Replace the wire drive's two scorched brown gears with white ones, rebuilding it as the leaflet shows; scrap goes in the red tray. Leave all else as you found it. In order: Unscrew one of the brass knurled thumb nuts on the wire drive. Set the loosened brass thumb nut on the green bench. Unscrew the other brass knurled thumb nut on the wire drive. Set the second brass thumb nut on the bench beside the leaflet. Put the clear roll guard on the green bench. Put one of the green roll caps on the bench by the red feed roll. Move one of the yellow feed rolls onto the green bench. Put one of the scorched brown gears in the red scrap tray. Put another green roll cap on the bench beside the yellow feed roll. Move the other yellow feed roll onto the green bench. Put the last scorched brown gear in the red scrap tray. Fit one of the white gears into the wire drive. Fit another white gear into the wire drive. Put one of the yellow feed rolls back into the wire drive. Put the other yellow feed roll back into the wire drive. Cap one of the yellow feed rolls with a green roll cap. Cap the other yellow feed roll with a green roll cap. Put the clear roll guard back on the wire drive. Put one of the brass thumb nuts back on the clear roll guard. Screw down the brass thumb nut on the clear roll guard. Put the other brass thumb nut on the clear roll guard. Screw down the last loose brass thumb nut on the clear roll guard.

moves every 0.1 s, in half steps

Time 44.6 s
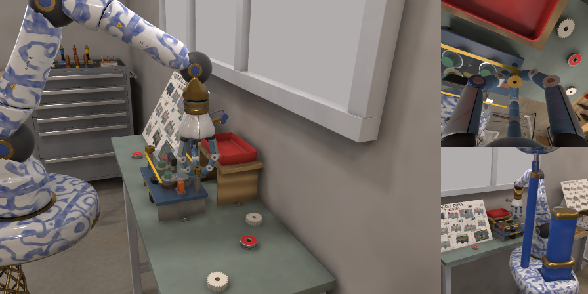C521 R483593446500600500533500406021t500483647i516510646m484509646e408497445

R499498498499384498500t500513494
R501498497499384498500
R502498499498384501500
R502498499498384501500
R502498499500384500500
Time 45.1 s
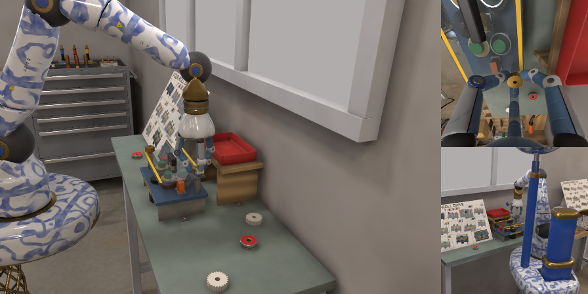C521 R483593445500600500599500488020t500483647i517510646m484509646e408497441

R500498500500384500500
R500498500500384500500
R500498500497384499500
R500496500497384499500
R500496500500384500500
